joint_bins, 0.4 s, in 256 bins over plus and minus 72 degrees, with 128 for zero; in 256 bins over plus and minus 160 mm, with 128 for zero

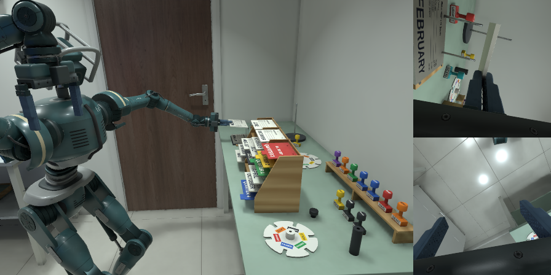R joints -8 136 37 89 -42 108 -154, 356 -323 447, 0 0 -100, 0 100 0, 110. L joints 69 89 -107 63 -98 -29 112, 474 755 126, 94 32 -10, 10 3 99, 4. Torso joints 323. Base. Camera 878 -765 594, -33 88 -33, 94 33 -4

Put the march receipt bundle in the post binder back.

128 128 128 128 128 128 128 255 125 117 126 105 114 123 150 0 128 128 128 128
